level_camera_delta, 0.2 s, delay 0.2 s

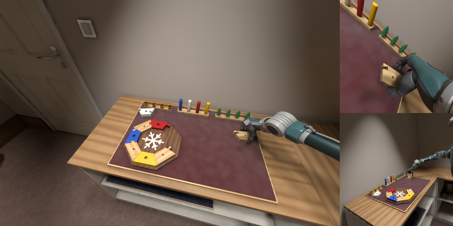R 395 558 419, 0 100 -1, 12 1 99, 69, tips 15 4 125, 24 89 126, 7 88 125, -10 40 66, -22 39 59. Base. Camera 608, 0 70 72, 100 0 0

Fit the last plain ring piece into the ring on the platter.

R500517500500500500490t500504500i500494500m500493500l500500501 B500500500
